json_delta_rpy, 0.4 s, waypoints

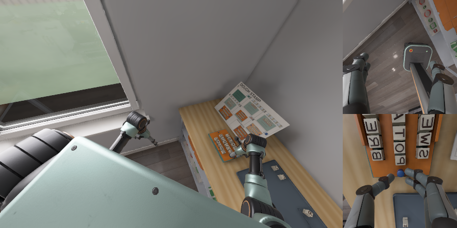R 490 -276 56, 0 0 -100, 64 -76 0, 22, tips 0 -20 145, 12 19 147, -12 19 147. L 322 291 154, 0 0 -100, 0 -100 0, 126, tips 0 75 145, 12 -74 147, -12 -74 147. Base. Camera 120 29 844, 54 23 -81, 39 -92 0

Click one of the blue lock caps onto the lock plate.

{"right": {"position": {"x": 0.0, "y": 0.4, "z": -13.3}, "rotation": {"roll": 0.0, "pitch": -0.1, "yaw": 0.0}, "thumb": {"thumb_x": 0.0, "thumb_y": 0.0, "thumb_z": -0.1}, "index": {"index_x": 0.0, "index_y": -0.6, "index_z": 0.1}, "middle": {"middle_x": 0.0, "middle_y": -0.1, "middle_z": 0.0}}, "left": {"position": {"x": -0.3, "y": -0.3, "z": 0.1}}, "base": {"forward": 0.1, "left": 0.1, "turn_left": 0.0}}
